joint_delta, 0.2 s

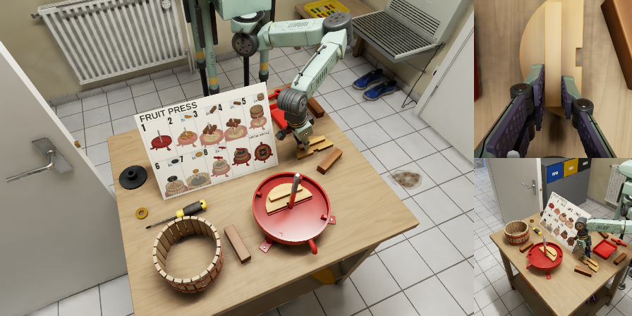R joints -47 108 93 107 -97 -99 -151, 697 22 44, -2 33 -94, 100 5 0, 18. Torso joints 589. Base. Camera 1252 -422 857, -58 19 -80, 36 93 -4

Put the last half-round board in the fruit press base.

R497508487497492491510492
